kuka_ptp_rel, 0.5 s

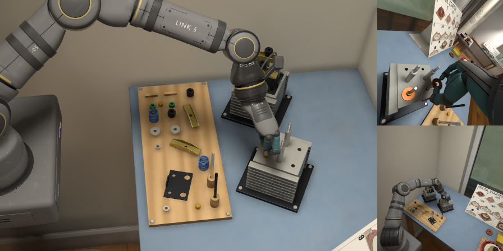R joints -40 59 -52 73 7 55 86, 600 -11 133, 8 2 -100, 20 -98 0, 12, tips 14 21 91, 14 56 92, 5 37 55. Torso joints 580. Base. Camera 355 -720 1071, 8 64 -77, 99 -12 0

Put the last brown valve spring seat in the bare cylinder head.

PTP_REL {A1 0.44, A2 2.34, A3 1.01, A4 0.23, A5 0.61, A6 -2.12, A7 1.17}
GRIP(0.0)
